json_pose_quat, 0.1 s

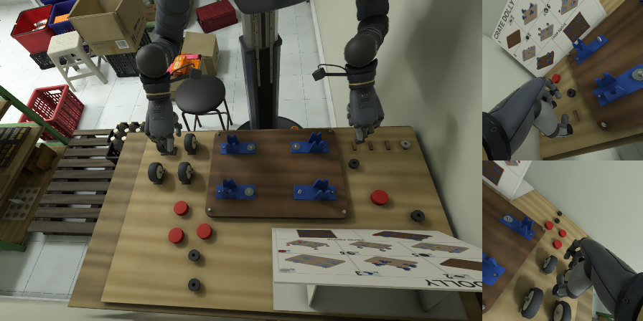R 362 -386 994, 1 0 -100, 95 -30 1, 22, tips 16 21 106, 17 73 108, 6 43 74, -10 40 66, -21 39 60. L 456 111 947, 1 14 -99, -98 20 2, 23, tips 16 -21 107, 17 -73 108, 6 -44 74, -10 -41 66, -22 -39 60. Camera 801 -253 1548, -51 4 -86, 25 96 -11
{"right": {"position": [0.362, -0.386, 0.994], "rotation": [0.001, 0.805, 0.593, 0.003], "gripper": 0.022, "thumb": [0.016, 0.021, 0.106], "index": [0.017, 0.073, 0.108], "middle": [0.006, 0.043, 0.074], "ring": [-0.010, 0.040, 0.066], "little": [-0.021, 0.039, 0.060]}, "left": {"position": [0.456, 0.111, 0.947], "rotation": [0.051, -0.629, 0.774, 0.051], "gripper": 0.023, "thumb": [0.016, -0.021, 0.107], "index": [0.017, -0.073, 0.108], "middle": [0.006, -0.044, 0.074], "ring": [-0.010, -0.041, 0.066], "little": [-0.022, -0.039, 0.060]}}

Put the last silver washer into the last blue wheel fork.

{"right": {"little": [-0.021, 0.039, 0.059]}, "left": {"position": [0.466, 0.143, 0.945], "rotation": [0.050, -0.687, 0.722, 0.058]}}
